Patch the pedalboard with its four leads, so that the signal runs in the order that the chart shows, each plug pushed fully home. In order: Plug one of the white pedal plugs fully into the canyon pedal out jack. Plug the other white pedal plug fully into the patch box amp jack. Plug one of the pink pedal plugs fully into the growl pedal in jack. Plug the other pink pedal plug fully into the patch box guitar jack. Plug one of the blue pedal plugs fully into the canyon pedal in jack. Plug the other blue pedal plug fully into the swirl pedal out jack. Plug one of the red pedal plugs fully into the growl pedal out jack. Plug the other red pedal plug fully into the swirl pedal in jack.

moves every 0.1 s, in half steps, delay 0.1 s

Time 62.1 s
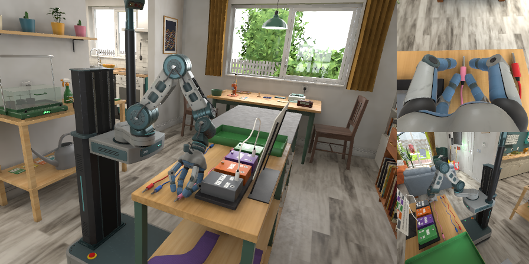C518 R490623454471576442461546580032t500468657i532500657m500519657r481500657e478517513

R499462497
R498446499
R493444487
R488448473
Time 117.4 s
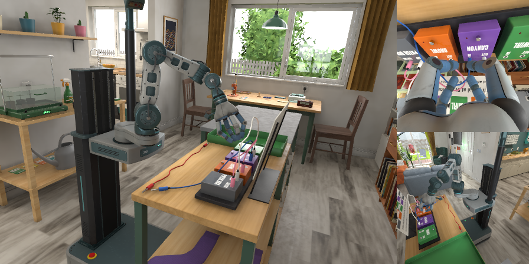C518 R539587512538587470591471530033t500474658i525500658m500526657r473500657e448505525

R429498463506482535500
R434500462506482535500
R440502460506482535500e496502482
R442504459506482535500
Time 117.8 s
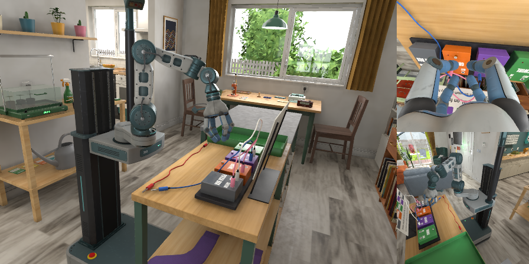C518 R523587505519596477590492542032t500474658i525500658m500526657r474500657e443505521

R444506460506482535500
R446508461504484534500
R449508461504484534500
R450510459504482534500
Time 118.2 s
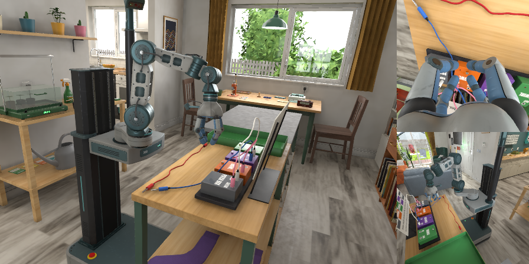C518 R510588496497598482583513554032t500474658i525500658m500526657r474500657e446506519

R451512460504482534500
R452514462504482534500
R451516460504484534500
R452518458504484534500
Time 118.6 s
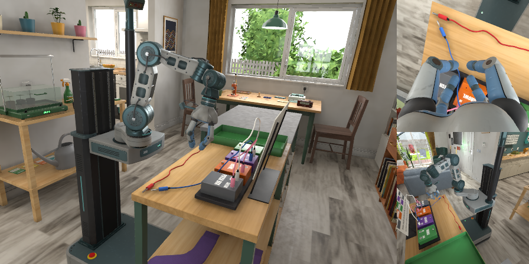C518 R499591488475596484570529565032t500474658i525500658m500526657r474500657e454507517

R452522458504482534500
R452526458503482536500
R451530457501482535500
R450536454502482533500
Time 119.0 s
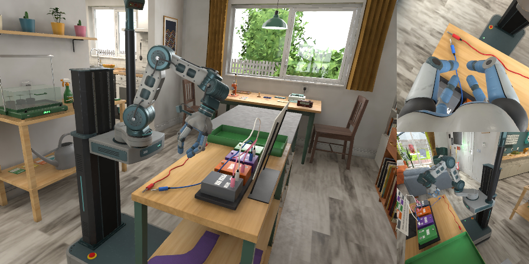C518 R488595479454587484552541575032t500474658i525500658m500526657r474500657e466511515

R446542452504482534500
R447554451504482534500
R452568454502482530500
R464572466501488519500
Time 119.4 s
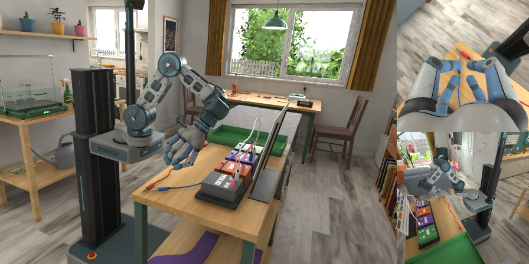C518 R476605468436574480531548582032t500474658i525500658m500526657r474500657e477519509

R478566481
R490540492
R496514498
R500500500498500499500
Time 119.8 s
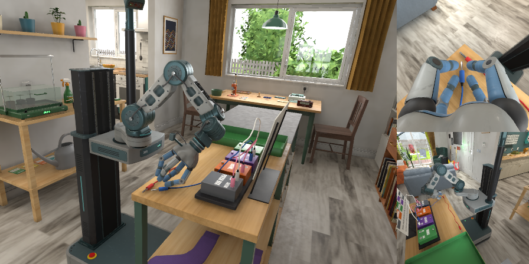C518 R472616465433571478525550583032t500474658i525500658m500526657r474500657e480522506

hold
hold
R501510498
R502522496
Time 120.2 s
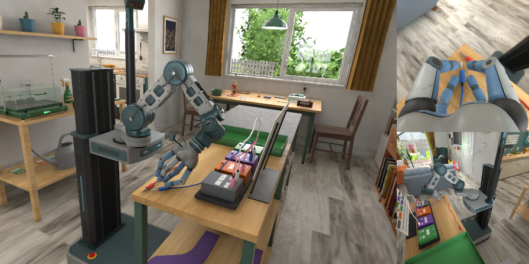C518 R472617465433571477525550583032t500474658i525500658m500526657r474500657e480523506

R502526496500502500500
R500524500
R500520500
R500514500
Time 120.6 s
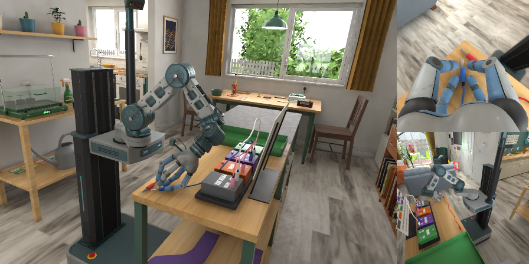C518 R472622464433570478525550583032t500474658i525500658m500526657r474500657e482525505

R500508500
hold
Rm500504502r496500502
hold
Rt500493500i508500500m500493501r507500501
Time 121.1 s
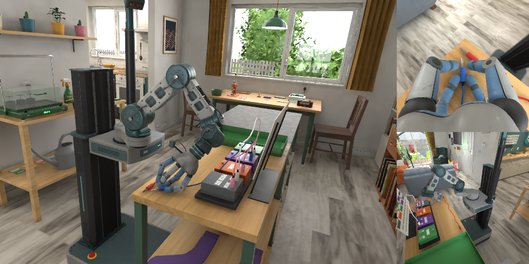C518 R472623464433571478526550583030t500474658i525500658m500523656r477500656e482525505

Rm500489498r511500498
hold
R498504499m500494497r506500497
Rm499494497r506501497
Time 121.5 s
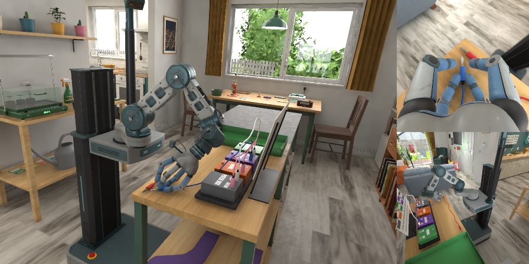C518 R472623464433571478526550583033t500467658i533500658m500519657r481500657e482525505

hold
hold
hold
hold
hold
Rm500487495r514500495
Rm500485494r515500494
hold
R498504499m500486493r514500493
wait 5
R498494499
R498484499
R498462499
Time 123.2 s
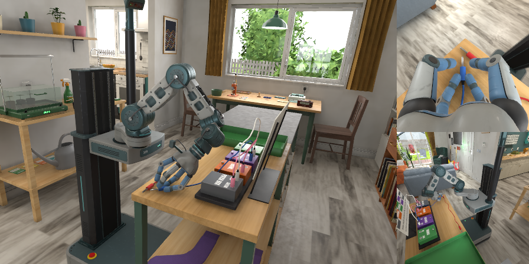C518 R472621464433571478526550583033t500467658i533500658m500519657r481500657e482525505

R506446506
R533448527499504490500
R556458544498506483500e480478528
R543476535500504488500
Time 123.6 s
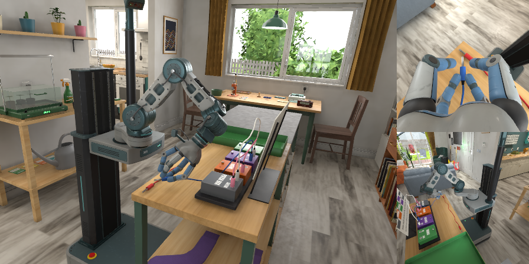C518 R479611469438575479531549582033t500467658i533500658m500519657r481500657e478519510

R514492512
hold
hold
hold
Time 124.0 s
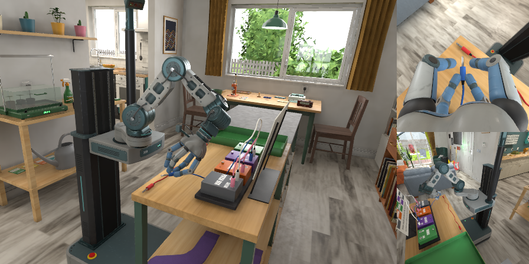C518 R481610471439576479532548582033t500467658i533500658m500519657r481500657e477519510

hold
R532486529499506486500
R564470558499512472500
R575464571499512465500
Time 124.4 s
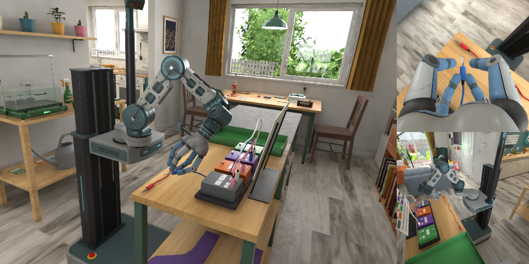C518 R488607477446582481540545580033t500467658i533500658m500519657r481500657e474516513

R572468569499514465500
R565470565500514463500
R561472563500514463500
R557476563500514463500
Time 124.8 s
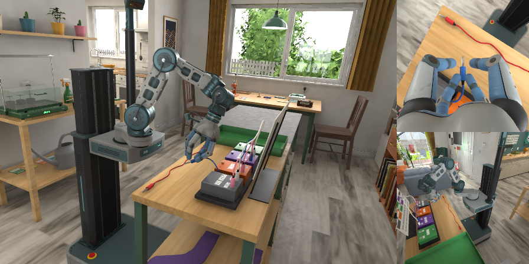C518 R503601491467593483558534574033t500467658i533500658m500519657r481500657e464510518

R556478560500514462500
R553480561500514462500
R553482561500514463500
R553484561500514463500
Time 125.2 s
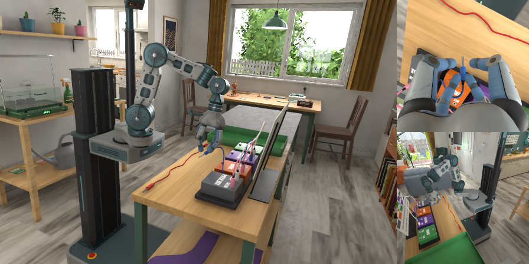C518 R515597505492598484572517567033t500467658i533500658m500519657r481500657e455507521

R552486560500514462500
R550488559500512462500
R550490559500512463500
R552492563499514465500
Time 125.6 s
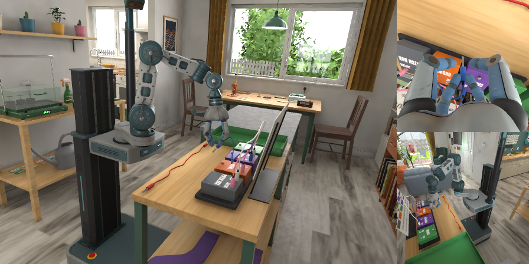C518 R528594517518597482581496559033t500467658i533500658m500519657r481500657e450505524

R554494564499514465500
R556496565500512463500
R560498565498512462500
R566500568498514462500
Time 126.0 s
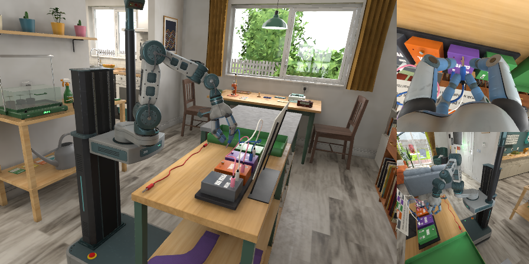C518 R541593531541589478582475551033t500467658i533500658m500519657r481500657e453505528

R571504571499514465500
R576506569498512467500
R583508566498510467500e569522565
R590510556496508473500
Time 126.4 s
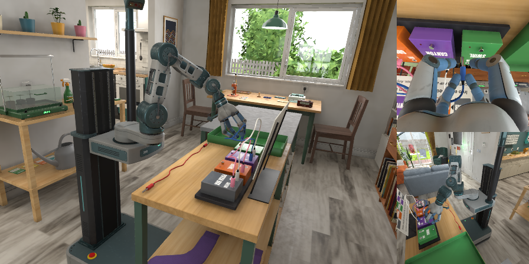C518 R558594546559576472578455543033t500467658i533500658m500519657r481500657e465508541

R592512541498506483500
R583512523499502490500
R567510502
R538506493
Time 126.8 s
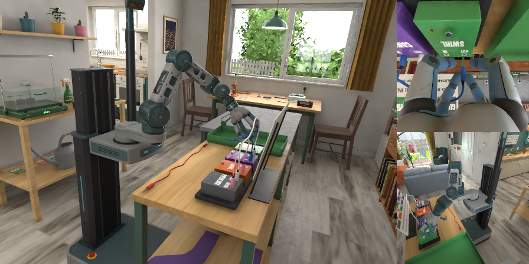C518 R576596552564570470575449541033t500467658i533500658m500519657r481500657e479514550

R514502496500500500500
R501500498
hold
hold
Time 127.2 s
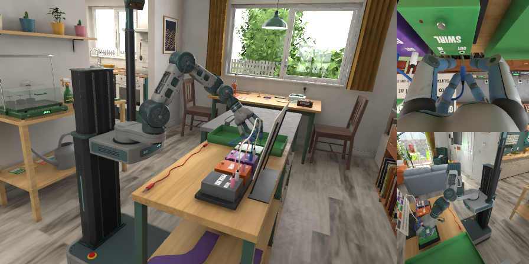C518 R577596552564571470575449541033t500467658i533500658m500519657r481500657e480514551

hold
R498506499
R500512500497498501500
R500512500
